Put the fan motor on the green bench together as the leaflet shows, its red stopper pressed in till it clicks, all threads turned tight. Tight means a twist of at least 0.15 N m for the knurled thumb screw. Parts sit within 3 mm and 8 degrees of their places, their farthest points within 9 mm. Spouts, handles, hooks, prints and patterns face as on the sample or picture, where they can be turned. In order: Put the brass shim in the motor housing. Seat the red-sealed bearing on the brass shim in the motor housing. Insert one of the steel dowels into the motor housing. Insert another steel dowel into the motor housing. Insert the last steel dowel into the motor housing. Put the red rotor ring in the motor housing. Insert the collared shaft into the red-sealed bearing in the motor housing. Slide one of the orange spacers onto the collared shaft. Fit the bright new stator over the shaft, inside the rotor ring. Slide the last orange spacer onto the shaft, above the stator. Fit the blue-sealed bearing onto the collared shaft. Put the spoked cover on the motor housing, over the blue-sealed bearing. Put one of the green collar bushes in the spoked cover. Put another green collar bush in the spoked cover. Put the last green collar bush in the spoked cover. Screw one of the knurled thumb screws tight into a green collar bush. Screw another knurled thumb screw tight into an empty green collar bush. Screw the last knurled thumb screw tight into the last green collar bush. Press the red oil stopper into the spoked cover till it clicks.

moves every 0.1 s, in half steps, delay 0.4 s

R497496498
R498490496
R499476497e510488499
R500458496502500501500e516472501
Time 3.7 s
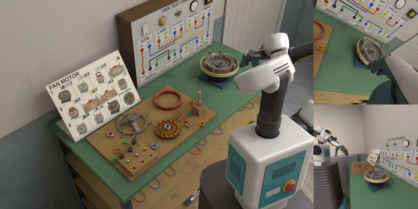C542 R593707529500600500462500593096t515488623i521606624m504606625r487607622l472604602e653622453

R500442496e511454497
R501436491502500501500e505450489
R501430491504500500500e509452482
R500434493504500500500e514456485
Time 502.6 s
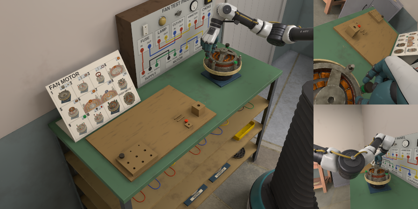C542 R563734610500600500441500420015t516526624i516570625m506543574r490540566l479539559e647707605

R499496521i500493499
R505496515i501492499
hold
Ri501492499
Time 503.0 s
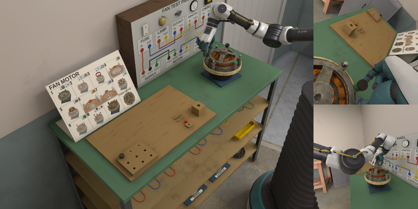C542 R559734612500600499440499420018t515525624i514572626m506543574r490540566l479539559e641707602

hold
Ri501492499
hold
R502496497
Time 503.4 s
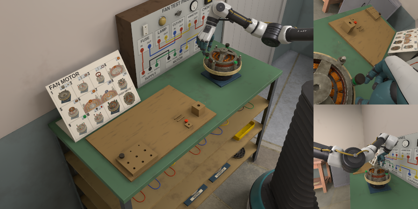C542 R558734615499600500440499420017t515525624i514570626m506543574r490540566l479539559e639705602

R488498488
R475498475
R474498463i501498499
R485496460i500503500
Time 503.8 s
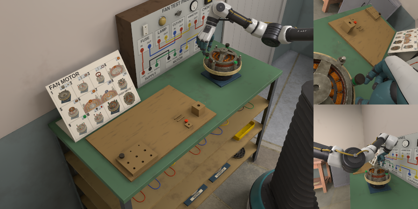C542 R558734615499600500440500420016t515525624i514569626m506543574r490540566l479539559e640705602

R504496474i500505500
R518496490i499505501
R524496496t502502500
R524496491t503502500
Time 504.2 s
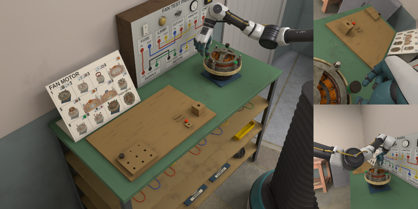C542 R554734610500600500440500420013t515525624i516563624m506543574r490540566l479539559e635706598

R519496484t504503500
R515496479
R508496475t505505500
R506496478
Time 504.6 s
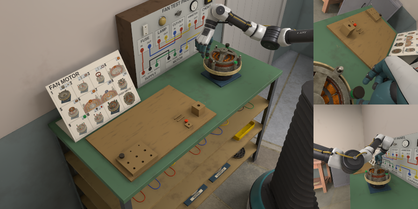C542 R557734609500600500440500420017t512523624i515568625m506543574r490540566l479539559e638708599

R518498494t503507500
R531496514t501507499
R530496532t499502500
R519494535t498498500
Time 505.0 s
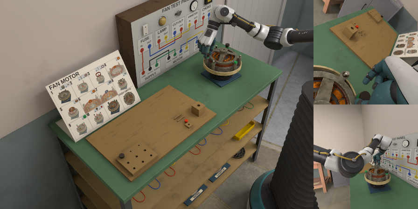C542 R559734605500600500440500420019t516522625i515568626m506543574r490540566l479539559e642709601

R501496522t498497500
R487496506t498498500
R479496504t499499500
R479496508i499497499
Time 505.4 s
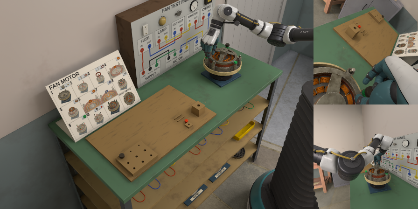C542 R564734609500600500440500420012t517528624i515568626m506543574r490540566l479539559e648708605

R484496514
R491496518i500494499
R497496520i500494499
R499496516i500493499
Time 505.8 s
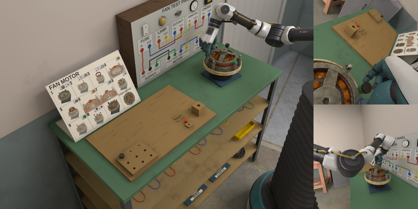C542 R562734610500600500441499420016t515526625i516571626m506543574r490540566l479539559e644707604

R488498500i500492499
R475498483i501492499
R474498463
R485496460i500501500
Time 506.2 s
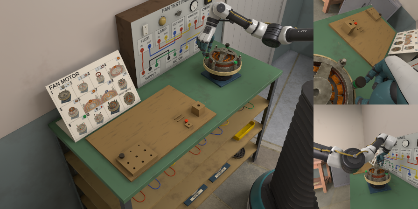C542 R558734614500600499440499420017t515526625i514572626m506543574r490540566l479539559e640706602

R504496474i500503501
R518496490
R525496494i500502500
R524496491
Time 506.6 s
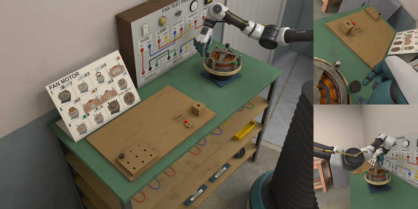C542 R554735610500600500440500420013t515526625i515564625m506543574r490540566l479539559e635706598

R521496485t505502500
R515496479
R508496475t505504499
R506496478
